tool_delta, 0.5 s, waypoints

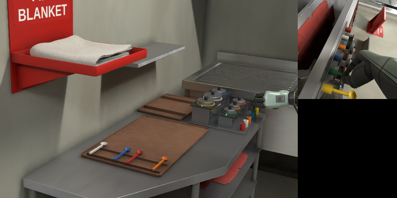R 543 643 2052, -50 34 80, -86 -14 -48, 0, tips 19 44 149, 22 70 150, 8 54 76, -13 52 68. Base. Camera 716, 1 30 95, 100 -5 0

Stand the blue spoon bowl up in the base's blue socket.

R500500500500500500506t500495500i499504500m500500502r500499503 B500500500
